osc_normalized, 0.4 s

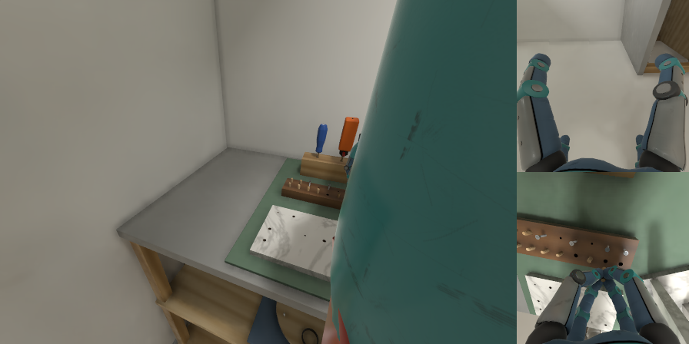R 126 -611 96, 12 2 -99, -88 47 -10, 3, tips 0 -8 123, 9 0 123, 0 9 123, -8 0 123. L 413 70 183, 49 -87 1, -60 -35 -72, 126, tips 0 86 115, 86 0 115, 0 -86 115, -86 0 115. Base. Head -59 30. Camera 122 -78 398, 44 -74 -50, -86 -51 0

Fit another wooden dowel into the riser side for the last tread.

[0.000, 0.000, 0.021, 0.000, 0.000, 0.000, 1.00, 0.000, 0.000, 0.000, 0.000, 0.000, 0.000, 0.000, 0.000, 0.000, 0.000, 0.000, 0.000, 0.000, 0.000, 0.000, 0.000, 0.000, 0.000, -1.00, 0.000, 0.000, 0.000, 0.000, 0.000, 0.000, 0.000, 0.000, 0.000, 0.000, 0.000, 0.000, 0.000, 0.000, 0.000, 0.000, 0.000]
